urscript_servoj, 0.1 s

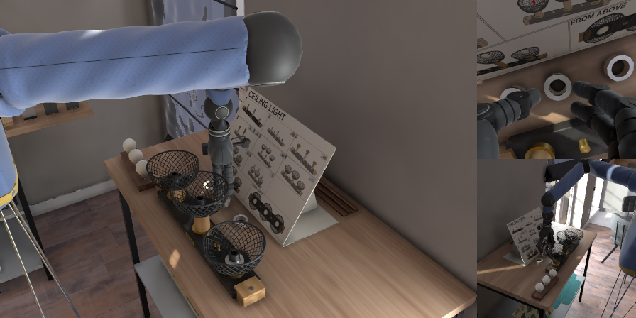R joints 96 30 -120 110 -63 -4 -81, 679 -125 61, 0 1 -100, -37 -93 0, 41, tips 0 -33 175, 15 30 177, -15 31 177. Torso joints 829. Base. Camera 179 -1085 877, 42 72 -55, 86 -51 -2
servoj([1.6735, 0.5253, -2.0915, 1.9126, -1.0958, -0.0715, -1.4138])
rq_move(187)
set_thumb([0.000, -0.033, 0.175])
set_index([0.015, 0.030, 0.177])
set_middle([-0.015, 0.031, 0.177])
set_torso([0.829])
set_base([0.000, 0.000, 0.0000])

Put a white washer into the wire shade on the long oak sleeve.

rq_move(176)
set_thumb([0.000, -0.036, 0.176])
set_index([0.015, 0.034, 0.178])
set_middle([-0.015, 0.034, 0.178])
set_base([0.000, 0.000, 0.0001])
